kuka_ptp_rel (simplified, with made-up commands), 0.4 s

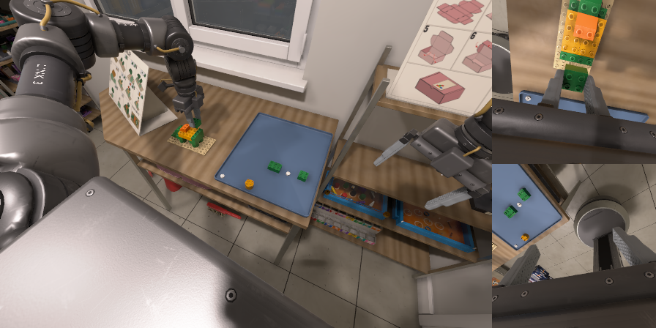R joints 134 22 -130 115 -40 31 -157, 468 -131 286, -5 21 -98, -32 -93 -18, 110. L joints 108 56 -122 86 -73 11 35, 520 502 134, 0 0 -100, 99 10 0, 30. Torso joints 716. Camera 115 39 625, 53 31 -79, 51 -86 0

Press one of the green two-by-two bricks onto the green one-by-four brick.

R: PTP_REL {A1 0.03, A2 -0.01, A3 0.03, A4 0.07, A5 0.00, A6 -0.03, A7 0.07}
L: PTP_REL {A1 -2.54, A2 0.43, A3 -0.37, A4 -2.58, A5 2.17, A6 -0.42, A7 -2.47}
L: GRIP(0.4)
